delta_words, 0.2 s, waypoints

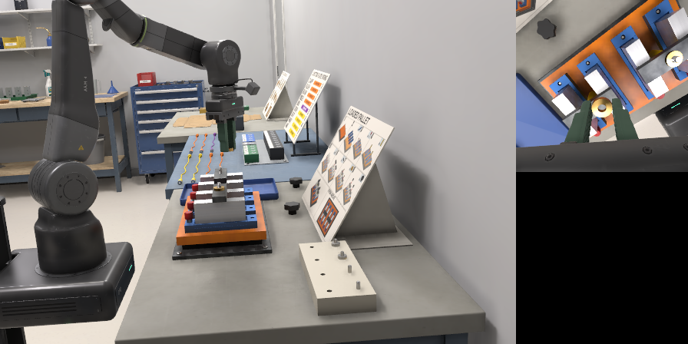R -90 250 1373, 0 100 -1, -46 -1 -89, 25. Base. Camera 454, -1 23 97, 100 6 0

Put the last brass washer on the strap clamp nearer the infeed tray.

R left 21 down 21 away 33 tipaway 0 close 12 B500500500
